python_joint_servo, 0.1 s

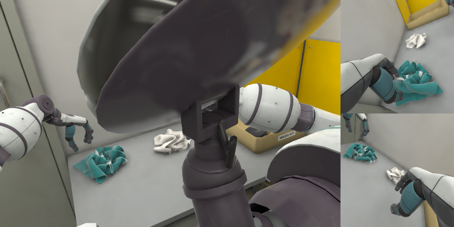R joints 83 61 -47 124 51 -85 52, 682 -265 180, 0 0 -100, 100 0 0, 45, tips 21 25 153, 30 91 155, 6 90 155. L joints 110 30 -75 58 97 -62 -34, 962 141 144, 0 -1 -100, -56 83 -1, 46, tips 21 -25 153, 30 -91 154, 6 -92 154. Torso joints 406. Base. Camera -56 130 704, 83 -34 -44, -42 -91 -8
right.servo_j([1.446, 1.061, -0.818, 2.170, 0.896, -1.486, 0.914])
right.gripper.move(0.045)
right.move_thumb(0.021, 0.025, 0.153)
right.move_index(0.030, 0.091, 0.155)
right.move_middle(0.006, 0.090, 0.155)
left.servo_j([1.915, 0.518, -1.306, 1.013, 1.699, -1.083, -0.585])
left.gripper.move(0.046)
left.move_thumb(0.021, -0.025, 0.153)
left.move_index(0.030, -0.091, 0.154)
left.move_middle(0.006, -0.092, 0.154)
torso.move(0.406)
base.move(0.000, 0.000, 0.000)

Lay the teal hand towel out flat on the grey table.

right.servo_j([1.460, 0.971, -0.846, 2.204, 0.842, -1.567, 0.981])
right.gripper.move(0.041)
right.move_thumb(0.021, 0.029, 0.153)
right.move_index(0.030, 0.086, 0.154)
right.move_middle(0.006, 0.088, 0.154)
left.servo_j([1.914, 0.420, -1.260, 0.752, 1.751, -1.148, -0.836])
left.gripper.move(0.045)
